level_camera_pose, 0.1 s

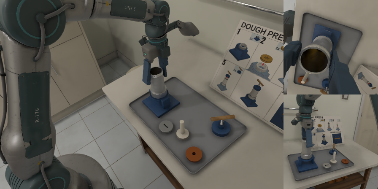R -8 515 623, 0 100 -1, 82 1 57, 68. Camera 676, -13 70 70, 98 18 0
R498629406500600499582501557068

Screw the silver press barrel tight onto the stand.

R495629408500600500546500589068
